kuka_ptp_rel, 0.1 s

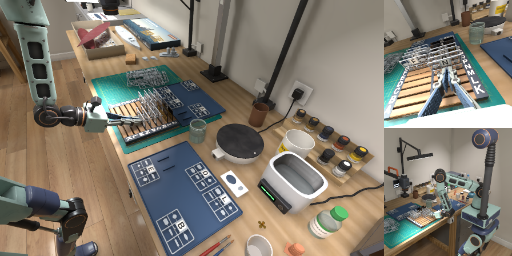R joints -45 65 -3 136 38 -77 16, 465 166 828, 89 0 -46, 0 -100 0, 3. Torso joints 398. Base. Camera 335 -426 1338, 42 60 -68, 85 -52 6

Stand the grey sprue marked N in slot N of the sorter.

PTP_REL {A1 -0.04, A2 0.14, A3 0.00, A4 -0.06, A5 0.10, A6 -0.16, A7 0.05}
GRIP(12.8)
